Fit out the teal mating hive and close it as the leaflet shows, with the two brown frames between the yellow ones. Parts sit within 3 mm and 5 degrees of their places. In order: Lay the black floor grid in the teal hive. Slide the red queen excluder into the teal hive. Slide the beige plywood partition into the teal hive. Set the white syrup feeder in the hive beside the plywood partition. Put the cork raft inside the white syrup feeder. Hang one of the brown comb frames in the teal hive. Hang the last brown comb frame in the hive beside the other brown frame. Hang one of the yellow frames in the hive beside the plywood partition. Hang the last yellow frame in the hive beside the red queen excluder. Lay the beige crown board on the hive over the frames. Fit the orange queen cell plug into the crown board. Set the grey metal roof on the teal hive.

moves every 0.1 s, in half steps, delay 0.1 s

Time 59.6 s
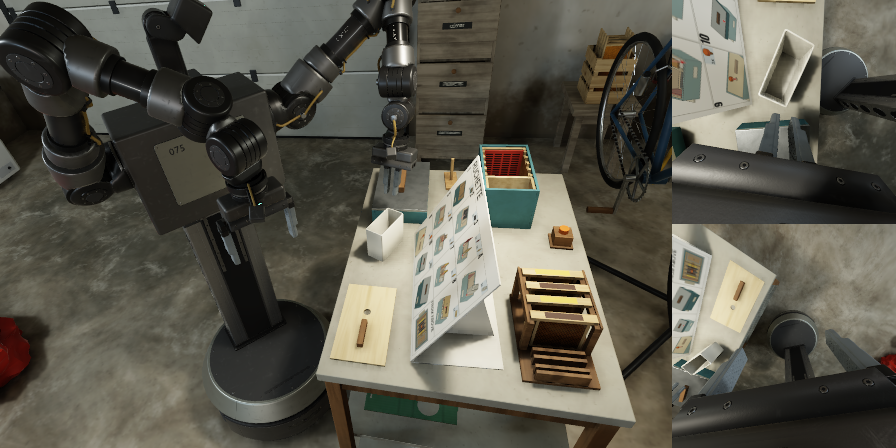C540 R450639398500600500415500448110e387544410 L517680484487597481412498548014e529564538

L476504437496522498500e512500424
L484502456498514499500e510508457
L493500477e509510484
Le505506498
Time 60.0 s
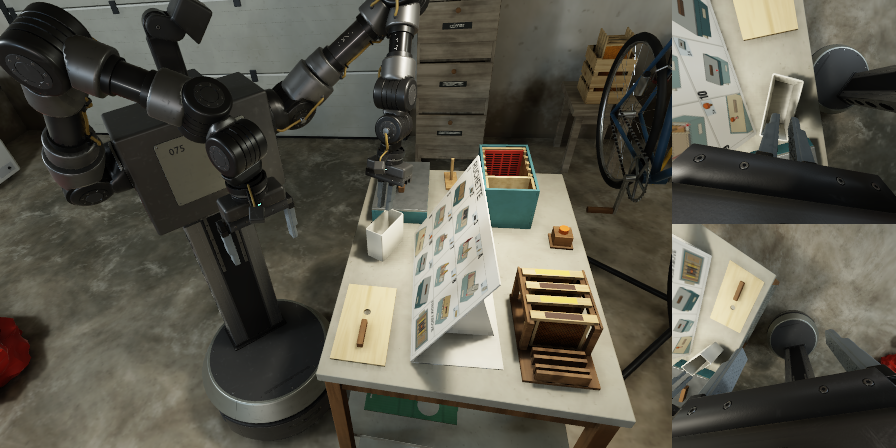C540 R450639397500600500415500448110e387544410 L512680471485597481422500562014e533564523

hold
hold
hold
hold
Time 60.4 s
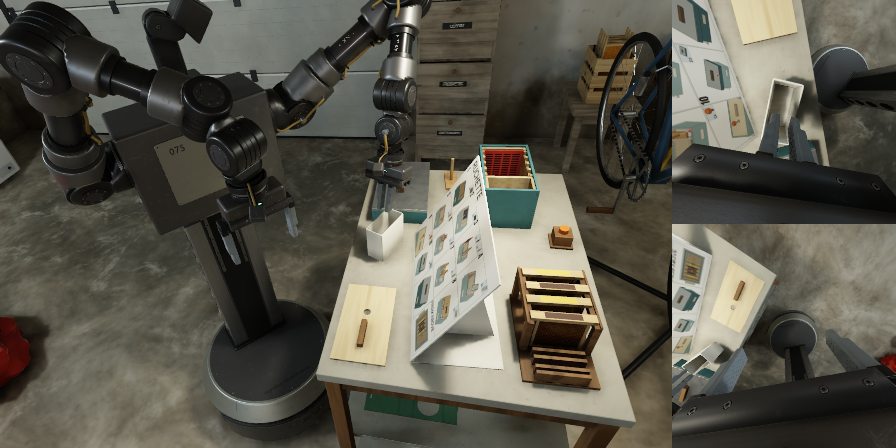C540 R450639398500600500415500448110e387544410 L512680470485597481422500563014e533565522

L499510497
L499522497
L499532497
L500534496
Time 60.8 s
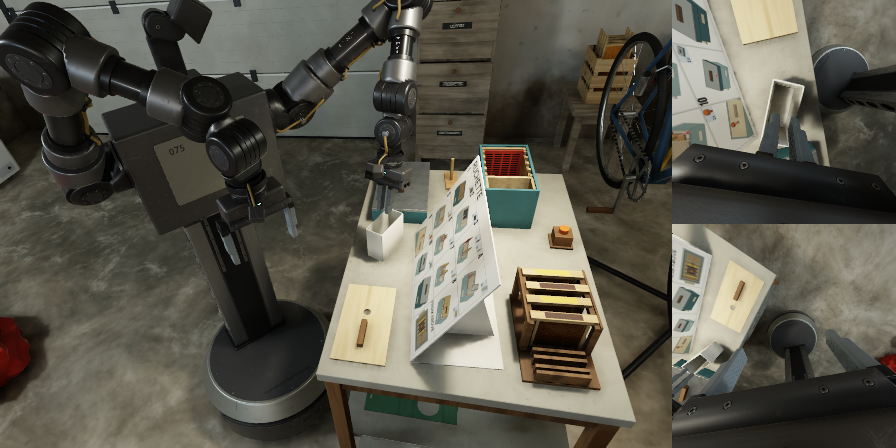C540 R450639398500600500415500448110e387544410 L512682470485597481422500563014e534566521

L499534497
L498530499
L500526500
L500522500
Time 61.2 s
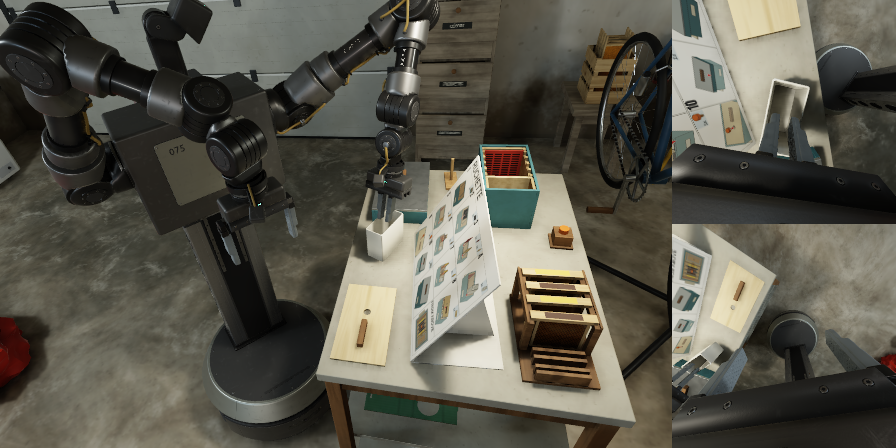C540 R450639398500600500415500448110e387544410 L512689469485597481422500563014e538571517

hold
hold
hold
hold
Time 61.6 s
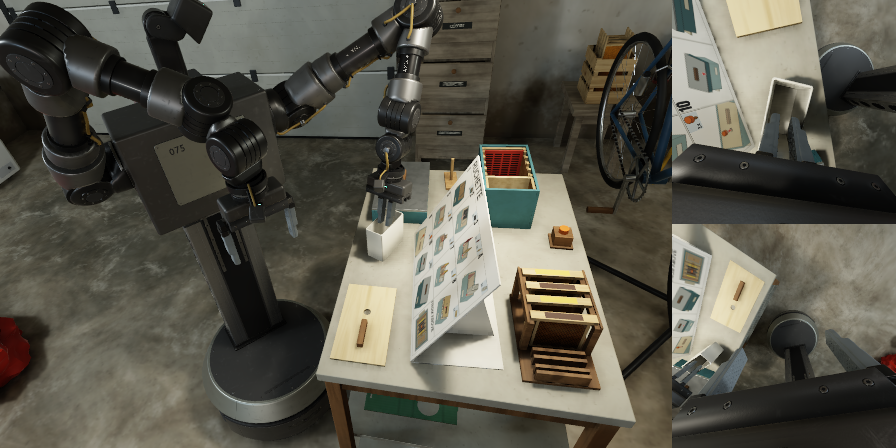C540 R450639398500600500415500448110e387544410 L512691469485597481422500562014e539574516

hold
L500500500
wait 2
L500500500498500499516
hold
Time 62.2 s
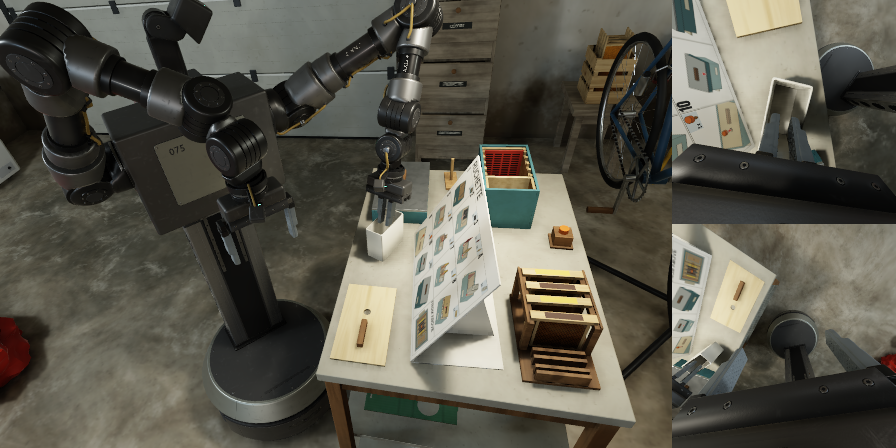C540 R450639398500600500415500448110e387544410 L512691469485597481422500562014e539574516

hold
hold
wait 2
L500492500
L500476500500498500500
